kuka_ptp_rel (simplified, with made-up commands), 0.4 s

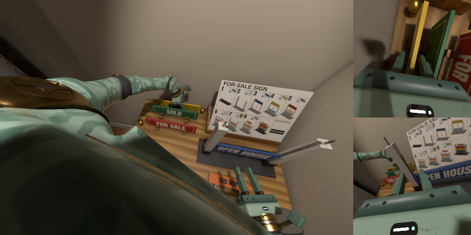R joints -39 12 -6 135 -115 35 -68, 292 -106 264, 74 65 -18, 61 -76 -23, 36. L joints 48 40 -66 56 -108 59 -77, 521 311 68, 18 -36 -92, -89 -45 0, 37. Torso joints 395. Base. Head 38 58. Camera 102 43 717, 42 33 -85, 62 -79 0

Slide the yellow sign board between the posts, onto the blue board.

L: PTP_REL {A1 -0.04, A2 -0.19, A3 0.05, A4 -0.49, A5 0.26, A6 0.00, A7 -0.49}
L: GRIP(0.0)
